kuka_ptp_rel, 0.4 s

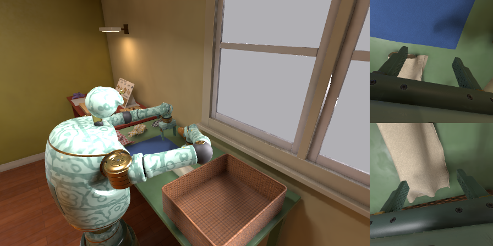R joints 106 27 -105 92 -109 84 -51, 536 -97 105, 6 11 -99, 100 0 6, 91. L joints 83 31 -64 86 118 -129 2, 569 184 135, 6 -2 -100, 100 -6 6, 85. Torso joints 284. Base. Camera -99 -850 819, 56 71 -43, 79 -62 0

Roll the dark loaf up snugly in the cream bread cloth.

R: PTP_REL {A1 -3.69, A2 2.43, A3 3.19, A4 11.82, A5 -5.11, A6 -7.42, A7 13.73}
R: GRIP(98.6)
L: PTP_REL {A1 -0.40, A2 7.03, A3 2.40, A4 7.43, A5 2.35, A6 -2.70, A7 -0.30}
L: GRIP(98.9)
